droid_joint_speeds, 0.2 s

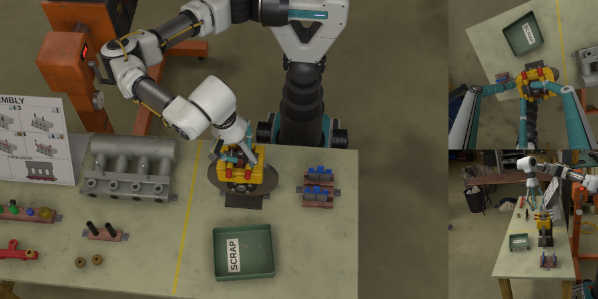R joints 106 42 -79 91 -70 104 7, 500 -115 1086, -11 17 -98, -69 -73 -5, 38, tips 0 -25 200, 22 13 200, -22 13 200. Torso joints 294. Camera 1211 54 2319, -50 -16 -85, -17 98 -8

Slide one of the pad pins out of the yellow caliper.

[0.05, -0.19, -0.28, -0.28, 0.14, 0.05, 0.34, 0.78, 0.000, 0.000, 0.000, 0.000, 0.000, 0.000, 0.000, 0.000, 0.000, 0.003]
